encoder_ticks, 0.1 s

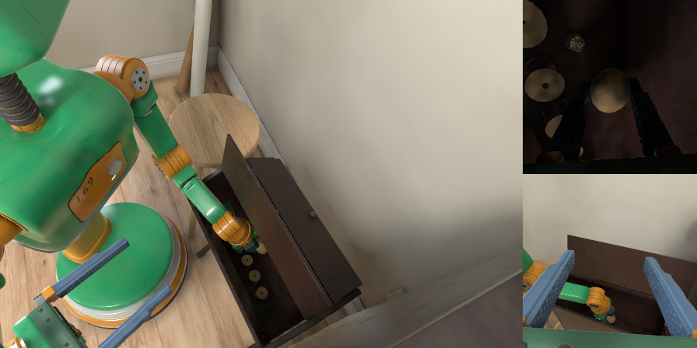R joints 7 34 40 137 -60 83 -21, 287 -112 793, 35 93 -7, 93 -36 -1, 80. L joints 17 -2 -25 64 -21 -69 -10, 420 154 343, 37 29 -88, 56 69 46, 41. Torso joints 444. Camera 428 -179 1245, -9 52 -85, 93 36 12
2133,2430,2503,3608,1361,2996,1809,80,2243,2026,1764,2780,1811,1268,1937,41,444

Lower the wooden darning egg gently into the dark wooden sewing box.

2133,2430,2503,3608,1360,2996,1809,80,2245,2026,1764,2774,1811,1273,1938,31,444
